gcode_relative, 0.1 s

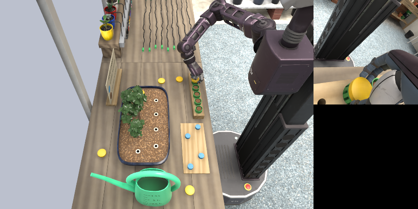R 308 -233 70, 0 1 -100, -70 71 0, 37, tips 12 13 105, 20 62 105, 5 63 106, -8 36 47, -18 35 42. Base. Camera 533 683 1060, 0 -60 -80, -100 1 -1

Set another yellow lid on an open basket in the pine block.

G91 G1 X0.0 Y0.0 Z0.0 A0.0 B0.0 C0.0 S44.3
M100 (thumb) -0.1 -2.8 0.2
M100 (index) 0.2 2.4 0.1
M100 (middle) 0.0 2.5 0.2
